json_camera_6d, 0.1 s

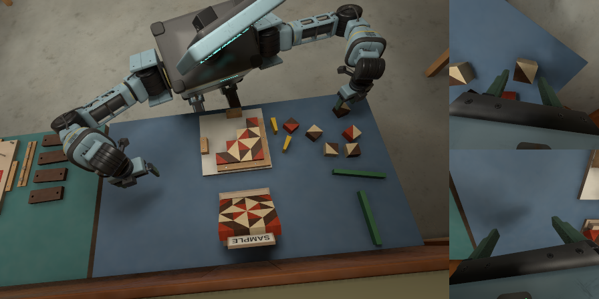R -295 104 819, 9 37 92, 94 -33 5, 110. L 503 -191 978, 8 39 92, 92 -39 9, 61. Base. Camera 937, -9 -38 -92
{"right": {"position": [-0.295, 0.104, 0.819], "rotation": [-0.322, -0.867, 0.380, 0.943, -0.330, 0.046], "gripper": 0.110}, "left": {"position": [0.503, -0.191, 0.978], "rotation": [-0.390, -0.834, 0.390, 0.917, -0.389, 0.086], "gripper": 0.061}, "base": [0.000, 0.000, 0.000]}

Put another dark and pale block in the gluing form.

{"right": {"position": [-0.295, 0.104, 0.820], "rotation": [-0.322, -0.867, 0.380, 0.943, -0.330, 0.046], "gripper": 0.110}, "left": {"position": [0.506, -0.183, 0.997], "rotation": [-0.390, -0.834, 0.389, 0.917, -0.389, 0.086], "gripper": 0.061}, "base": [0.000, 0.000, 0.000]}
